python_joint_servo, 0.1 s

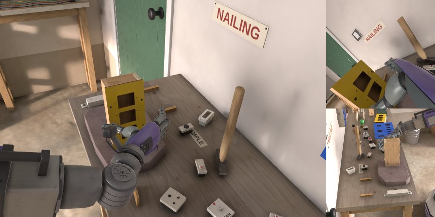R joints 9 70 54 90 -61 -24, 658 117 159, 0 98 -20, 100 0 0, 93, tips 15 -30 110, 22 123 106, 4 124 110, -12 125 107, -30 118 84. Torso joints 685. Base. Camera 481 -378 601, 37 70 -62, 90 -44 3
arm.servo_j([0.165, 1.226, 0.054, 1.578, -1.057, -0.427])
arm.gripper.move(0.093)
arm.move_thumb(0.015, -0.030, 0.110)
arm.move_index(0.022, 0.123, 0.106)
arm.move_middle(0.004, 0.124, 0.110)
arm.move_ring(-0.012, 0.125, 0.107)
arm.move_little(-0.030, 0.118, 0.084)
torso.move(0.685)
base.move(0.000, 0.000, 0.000)

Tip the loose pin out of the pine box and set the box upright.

arm.servo_j([0.155, 1.172, 0.063, 1.679, -1.080, -0.474])
arm.move_index(0.021, 0.123, 0.105)
arm.move_little(-0.030, 0.119, 0.084)
